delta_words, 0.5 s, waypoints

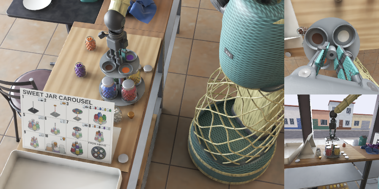R -141 1329 1205, 0 100 0, 57 0 82, 25. Base. Camera 2388, -2 80 60, 100 3 0

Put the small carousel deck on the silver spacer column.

R down 12 tipaway 0 close 13 B500500500
